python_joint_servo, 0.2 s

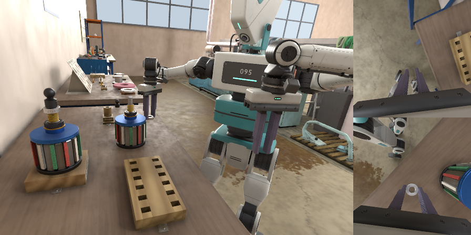R joints -37 71 48 133 -95 107 123, 270 -414 68, 1 0 -100, 100 -5 1, 41. L joints 108 34 -96 94 -75 93 -85, 476 154 157, 0 0 -100, 59 -80 0, 22. Torso joints 340. Base. Camera 1049 208 419, -81 -48 -33, -53 85 6
right.servo_j([-0.638, 1.245, 0.837, 2.330, -1.653, 1.869, 2.143])
right.gripper.move(0.041)
left.servo_j([1.878, 0.599, -1.672, 1.634, -1.315, 1.631, -1.477])
left.gripper.move(0.022)
torso.move(0.340)
base.move(0.000, 0.000, 0.000)

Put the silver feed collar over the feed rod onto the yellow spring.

right.servo_j([-0.548, 1.368, 0.881, 2.273, -1.498, 1.927, 2.199])
right.gripper.move(0.037)
